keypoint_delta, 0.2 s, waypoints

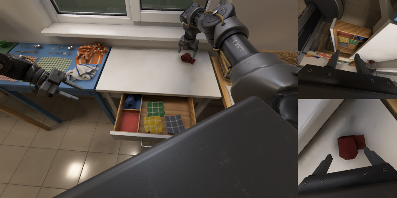R 265 544 729, 13 97 19, 81 0 -59, 98. L -325 447 319, 70 71 -4, 6 0 100, 46. Base. Head -26 57. Camera 1405, 0 84 54, 100 0 0

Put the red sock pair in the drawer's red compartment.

R502506502500501500500500500 L500500500
